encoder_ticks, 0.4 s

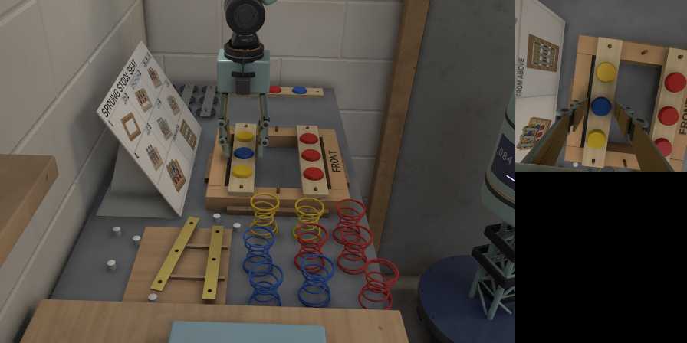R joints 10 47 95 0 38 97, 849 -137 923, -1 0 -100, -96 29 1, 68. Torso joints 171. Base. Camera 1137 931 1575, -24 -80 -55, -96 28 2
2157,2587,3128,2050,2481,3157,68,171,0,0,2048

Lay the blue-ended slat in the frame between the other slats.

2190,2546,3140,2049,2510,3124,64,171,0,0,2048
